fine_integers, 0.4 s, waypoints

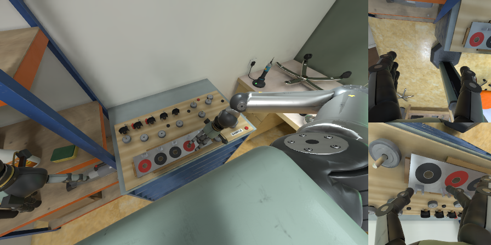R 386 -288 936, 29 16 -94, -36 93 4, 67, tips 0 -43 145, 23 99 133, 0 42 147, -23 99 133. L 347 312 1105, 0 0 -100, 0 -100 0, 126, tips 0 76 145, 23 -74 147, 0 -74 147, -23 -74 147. Base. Camera 119 -32 1555, 52 -25 -81, -43 -90 0
38644,-28833,93616,-5103,27728,1496,6740,0,-4321,14499,2303,9891,13254,0,4189,14671,-2303,9892,13254,34722,31244,110543,-31407,-2,42,12610,0,7574,14486,2303,-7408,14653,0,-7408,14653,-2303,-7407,14654,0,0,0

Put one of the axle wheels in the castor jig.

39357,-29410,93650,-5102,27728,1496,6766,0,-4412,14479,2303,10048,13091,0,4294,14634,-2303,10048,13090,34723,31236,110545,-31412,-2,32,12610,0,7575,14485,2303,-7409,14653,0,-7409,14653,-2303,-7408,14653,-4,0,0
